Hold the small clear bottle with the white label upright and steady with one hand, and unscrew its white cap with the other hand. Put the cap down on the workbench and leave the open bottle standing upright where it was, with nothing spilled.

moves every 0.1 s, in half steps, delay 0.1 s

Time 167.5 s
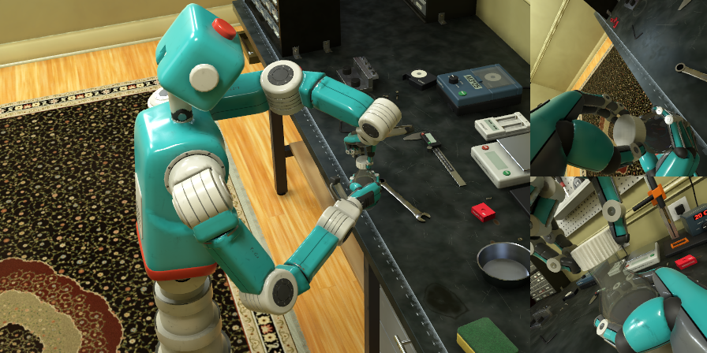C535 R530762618492504600599494509012t511515579i514540580m504534581r492538578l482549572e481767541 L530748611500600500542500409024t510488582i516454583m503454583r494472537l485473534e492709619

Rm500493496 L496488503
L496476503
L494474501500504500500
R502502498m499492495 L492482501500512500500
R505502493500502500500 L494488503500522500500
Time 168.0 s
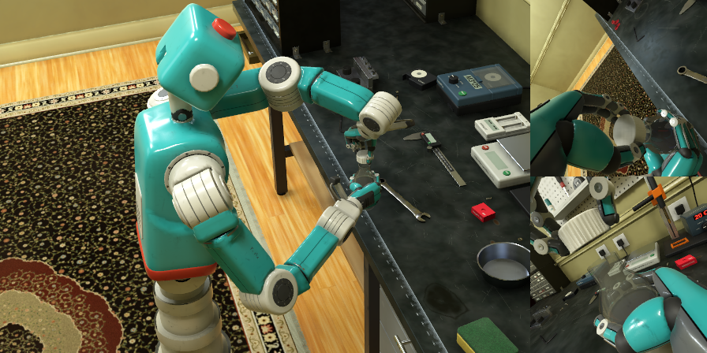C535 R530762618492504600599494509012t511515579i514540580m505534580r492538578l482549572e481767541 L530744611500600500541500409024t510488582i516454583m503454583r494472537l485473534e491706618

R509500491500504500500m499493497 L496490503500532500500
R509500489500506500500m501496499l500497500 L496492503500536500500
R511502488500506500500i499484494m501498500 L494494503500536500500e495492523
R513502488500506500500m501496499 L496496503500536500500
R515502488500506500500m501494497 L497496505500536500500
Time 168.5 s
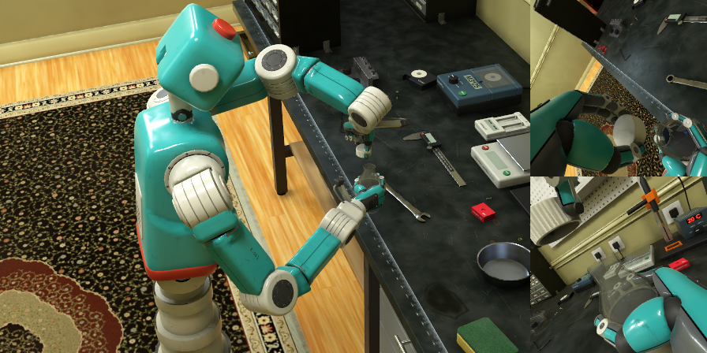C535 R533762615495504600600494505012t511515579i514540580m502535581r492537578l482548572e481767540 L530741612500600500515500401024t510488582i516454583m503454583r494472537l485473534e490703623

R513502488500506500500 L499498504500536500500
R512504486500506500500 L499500504500536500500
R512504486498506500500 L499500504500536500500
R512502486498506500500 L499500506500536498500
R513504488500506500500 L499502508500536500500
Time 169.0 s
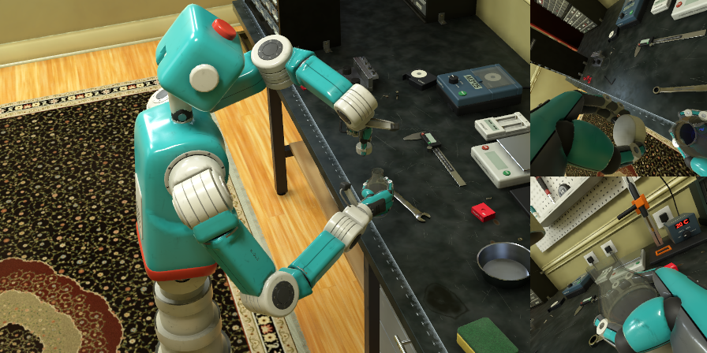C535 R537762612500504600600495500012t511515579i516540580m503534580r492537578l483548572e481767539 L530740613500600500482500402024t510487582i516454583m503454583r494472537l485473534e488700629

R513504488500508500500 L499504508500538500500m501511496
R513504488500508500500 L499506508498538500500
R511506488500508500500 L501508508498536500500
R513506488500508500500 L501510510500536500500
R512506486500508500500 L501510510500536500500
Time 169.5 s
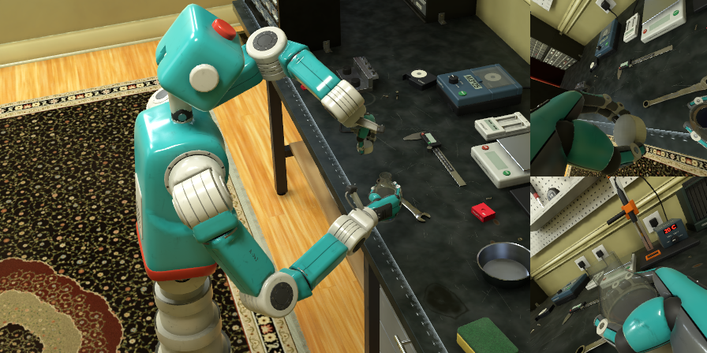C535 R541763609507504600600495493012t511515579i516540580m503534580r492537578l483548572e481767540 L531741615500600500451499413024t510488582i516454583m505454583r494472537l485473534e485700637

R512506486500508500500 L501512510500536500500t501482495i498510498m499509497
R511508488498508500500 L502514512500536500500t501485496i498508498m500507497
R511508488498508500500 L502516512500536498500
R511508488500508500500 L504518512500536498500
R513510488500508500500 L504520512500536500500
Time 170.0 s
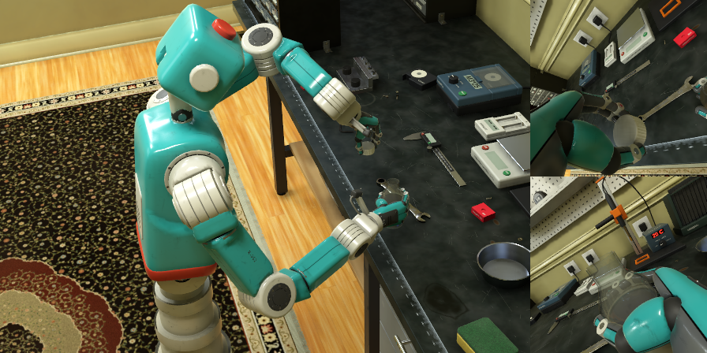C535 R545765606514505599599495486012t511515579i516540580m503534580r492537578l483548572e480768540 L532744617500600500425500434025t510488582i516454583m505453583r494472537l485473534e482702644

R511510488500510500500 L504522512500536500500
R509510489500510500500 L502526514500536500500t502483496
R507510491500510500500 L502528514500536500500t502482496m499508498
R507512491500508500500 L504532512500536500500
R507512493500508502500 L504534512500536500500i499509497m499509497
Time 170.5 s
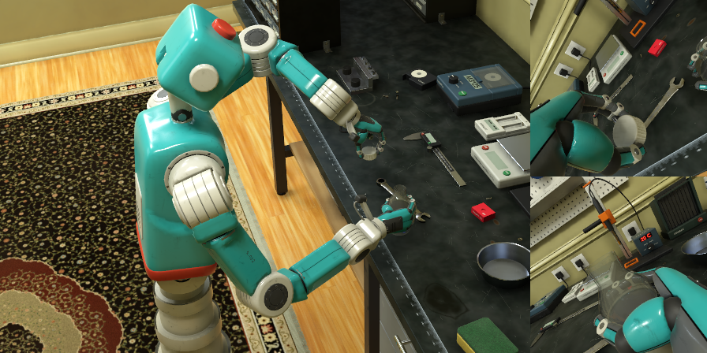C535 R548767603522505597597495478012t511515579i516540580m503534580r492537578l483548572e479769542 L534750621500600500408500462025t510488582i516454583m505453582r494472537l485473534e479706651

R505512493500510500500 L504538512500536500500t502482495e490516515
R505512493498510500500 L504544512500534500500t502481495
R503512494 L504562514500524500500
R503514494500504500500 L504582514t502480495
R501514496 L504590512
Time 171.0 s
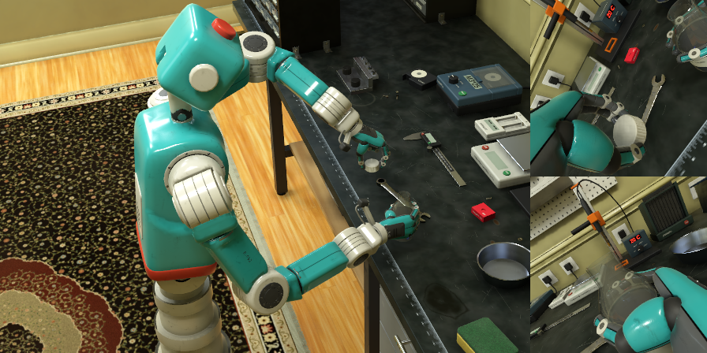C535 R550770601529506596596496471012t511515579i516540580m503534580r492537578l483548572e477769545 L535761624500600500400500490024t510488582i516454582m504454583r494472537l485473534e477712655

R502510498 L501586508
R500508498 L500572502
R498506498 L500556500
R498508498 L498540500e510516486
R498508498 L496526499
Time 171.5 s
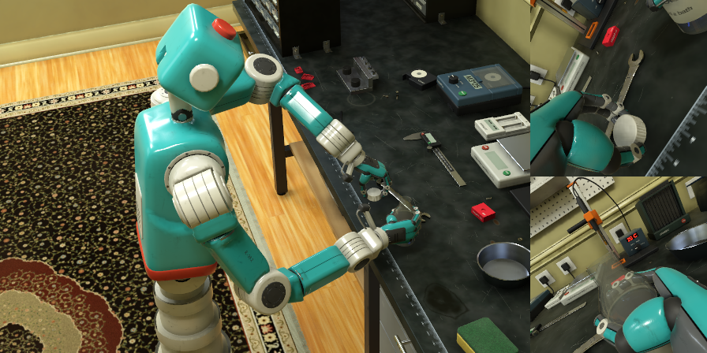C535 R551772601530505595595496470012t511515579i516540580m503534580r492537578l483548572e478769545 L537781626500600500400500491024t510488582i516454582m504454583r494472537l485473534e478724653

R498508498 L498516498
R498506500 L498512498
R498506500 L498510498
hold
L498504498
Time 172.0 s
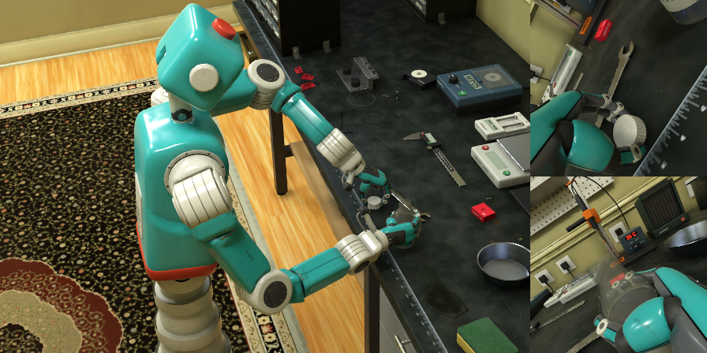C535 R551774601530505595595496470012t511515579i516540580m503534580r492537578l483548572e479769544 L537785626500600500400500491024t510488582i516454582m504454583r494472537l485473534e479726652

hold
hold
hold
hold
hold
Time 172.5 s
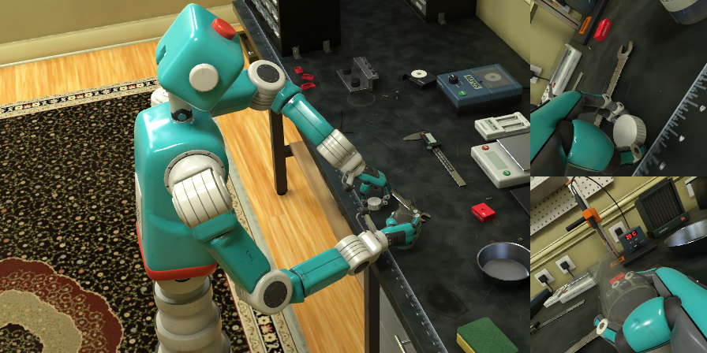C535 R551774601530505595595496470012t511515579i516540580m503534580r492537578l483548572e479769544 L537786626500600500400500491024t510488582i516454582m504454583r494472537l485473534e479726652

L498502498
L500502498
hold
hold
hold
Rt502523493i498492498m500497499r500497499l499499500 Lt501490498i499505499m500505498
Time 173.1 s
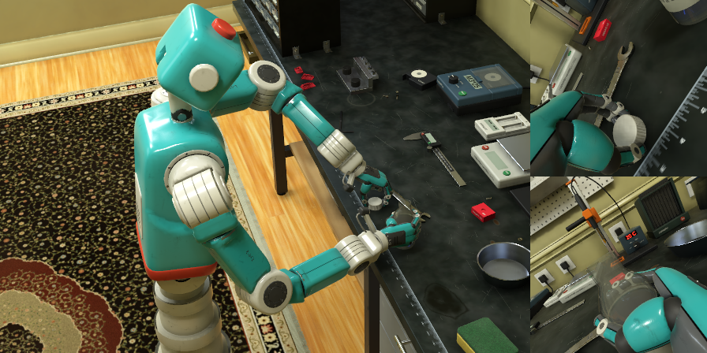C535 R551774601530505595595496470012t511515579i516540580m503534580r492537578l483548572e479769544 L537786626500600500400500491024t510488582i516454582m504454583r494472537l485473534e479726652

Rt500499500i500499500m500499500r500499500l500500501 Lt500501500i500501500m500501500
Rt500498500i501502500m500502500r500502500l500502500 Lt500502500i500498500m500498500
Rt499497500i501503500m500504500r500504500l500504500 Lt500503500i500496500m500496500
Rt499491501i501510502m500516501r500513501l500509500 Lt500508500i500488500m500488500r500500501l500500501
Rt498478501i500525502m500529502r500528502l498519495 Lt500509500i500488500m500488500r500501504l501502502
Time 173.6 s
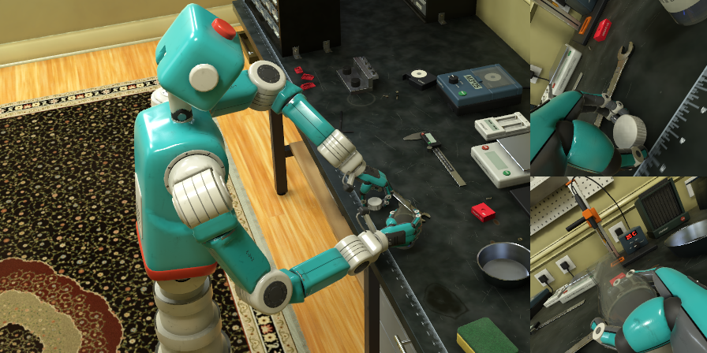C535 R551774601530505595595496470021t512510580i516545581m503538581r492541578l483552572e479769544 L537786626500600500400500491031t510491582i516451583m504450583r494472537l485473534e479726652

Rt498478498i499526499m500525502r500525502l499514495 Lt500506500m500492500r500501503l501501503
Rt499488499i498515498m500518500r500515500l499509496 Lt500502500i499497500r500502503
Rt500499500i498503499r499506499l500502499 Lr500501502l500500501
Lt500499500r500501502l500500501
Rt500503501 Ll500500501
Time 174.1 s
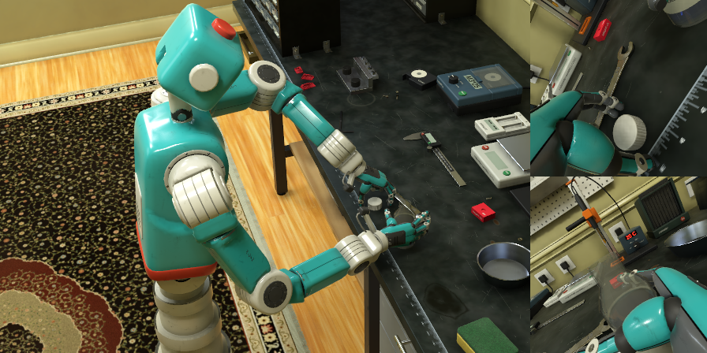C535 R551774601530505595595496470063t510490580i514569582m503569583r492569580l481569567e479769544 L537786626500600500400500491049t510499582i516440583m504440583r494474541l486474537e479726652

Rr500501500 Lr500500501l500500501
Rm500501500 Lr500500501l500500501
Lr500499501l500500502
R497500492 L496496499
R493500481 L496486499
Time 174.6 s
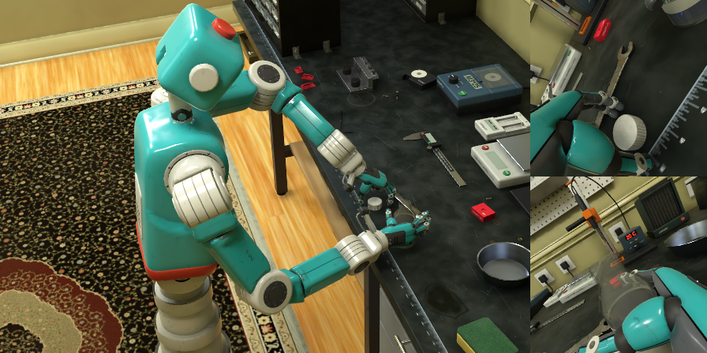C535 R551774601530505595595496470063t510492581i514569582m503570583r492570580l482569568e479769544 L537786626500600500400500491048t510498582i515440583m504440583r494474543l486474539e479726652

R486496459 L494466499
R479488436 L488446502
R473478421 L478434505
R473468419 L471432508500502500500
R476462431 L469440508
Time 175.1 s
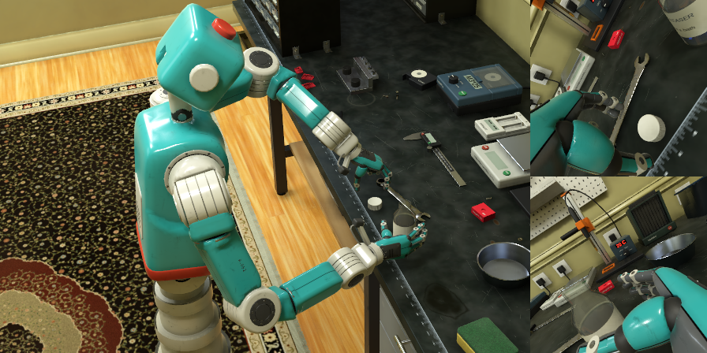C535 R546771586530505595595496470063t510492581i514569582m503570583r492570580l482569568e474769533 L534773627500600500400500491048t510498582i515440583m504440583r494473543l486474540e477720656

R481460448 L471452508500500500500e478466519
R487466465 L477468507e485472512
R493476479 L483480506
R496488488 L488490504
hold
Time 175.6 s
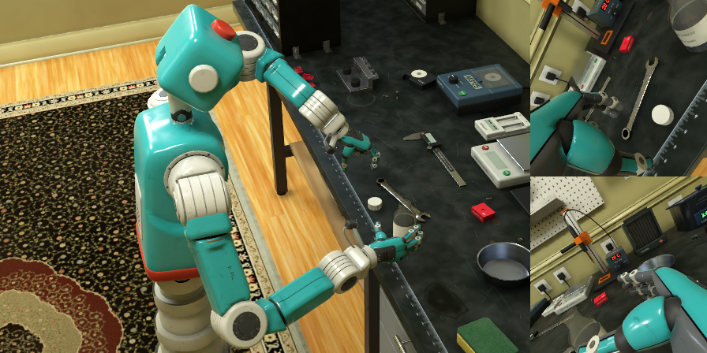C535 R543762576530505595595496470063t510492581i514569582m503570583r492570580l482569568e469768523 L528763629500600500400500491048t510498582i515440583m504440583r494473543l486474540e471713661

hold
hold
L498502498
hold
hold
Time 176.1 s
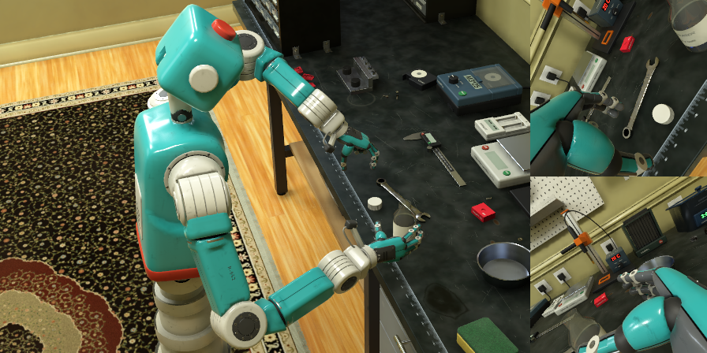C535 R543762576530505595595496470063t510492581i514569582m503570583r492570580l482569568e469768523 L528763629500600500400500491048t510498582i515440583m504440583r494473543l486474540e470713661

hold
hold
hold
hold
hold
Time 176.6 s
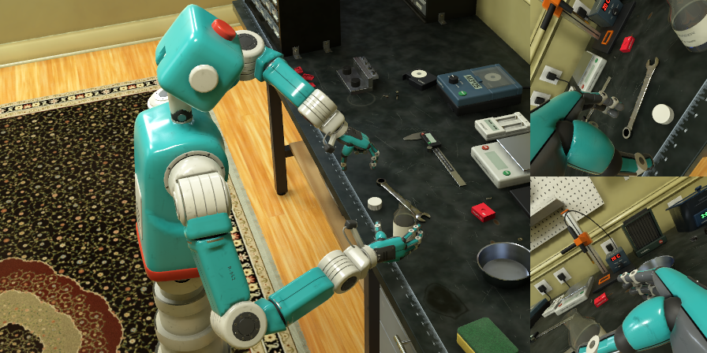C535 R543762576530505595595496470063t510492581i514569582m503570583r492570580l482569568e469768523 L528763629500600500400500491048t510498582i515440583m504440583r494473543l486474540e471713661

done
